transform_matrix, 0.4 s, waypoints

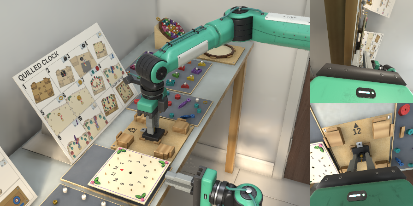R 631 13 44, 1 0 -100, -1 -100 0, 26. L 501 184 28, 100 0 0, 0 0 100, 12. Base. Camera 207 874 768, 36 -75 -55, -91 -42 -3
right matrix: 1.000 -0.006 0.011 0.631 -0.006 -1.000 -0.001 0.013 0.011 0.001 -1.000 0.044; gripper: 0.026
left matrix: -0.001 0.001 1.000 0.501 1.000 -0.002 0.001 0.184 0.002 1.000 -0.001 0.028; gripper: 0.012
base: 0.000 0.000 0.000

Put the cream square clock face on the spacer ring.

right matrix: 1.000 -0.006 0.012 0.635 -0.006 -1.000 -0.001 -0.018 0.012 0.001 -1.000 0.113
left matrix: -0.001 -0.006 1.000 0.509 1.000 0.008 0.002 0.186 -0.008 1.000 0.006 0.025
